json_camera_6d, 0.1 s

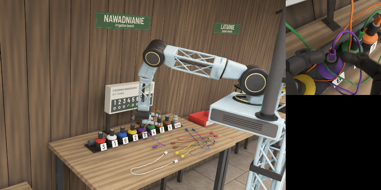R -1 183 1999, -1 25 97, 100 6 -1, 28, tips 0 -27 158, 30 123 158, 0 24 160, -30 123 158. Camera 868, 8 -96 -28
{"arm": {"position": [-0.001, 0.183, 1.999], "rotation": [0.055, -0.967, 0.247, 0.998, 0.056, -0.006], "gripper": 0.028, "thumb": [0.000, -0.027, 0.158], "index": [0.030, 0.123, 0.158], "middle": [0.000, 0.024, 0.160], "ring": [-0.030, 0.123, 0.158]}}

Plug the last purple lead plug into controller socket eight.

{"arm": {"position": [0.000, 0.180, 1.979], "rotation": [0.055, -0.968, 0.247, 0.998, 0.055, -0.005], "gripper": 0.026, "thumb": [0.000, -0.026, 0.158], "index": [0.030, 0.124, 0.157], "middle": [0.000, 0.024, 0.160], "ring": [-0.030, 0.125, 0.157]}}
